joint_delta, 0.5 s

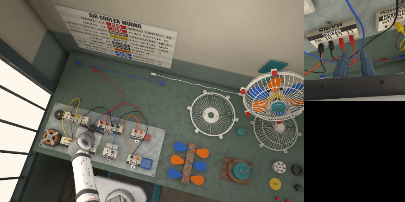R joints -37 -12 133 -31 34 69, 410 189 122, 53 5 -84, 12 98 14, 22. Torso joints 353. Base. Camera 294 -116 1255, 26 6 -96, 24 -97 0

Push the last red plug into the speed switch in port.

R563523417674517498500 B500500500
